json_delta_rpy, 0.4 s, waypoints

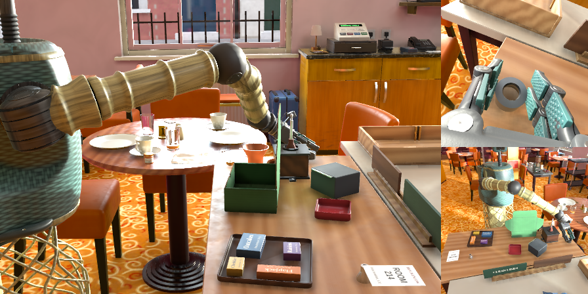R 1032 69 849, 80 -25 -55, -30 -95 -1, 47. Base. Camera 18 -1481 1408, 37 88 -29, 92 -39 -2

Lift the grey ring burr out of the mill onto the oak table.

{"arm": {"position": {"x": -0.3, "y": 0.2, "z": -4.7}, "grip": 0.34}, "base": {"forward": -0.1, "left": 0.0, "turn_left": 0.0}}
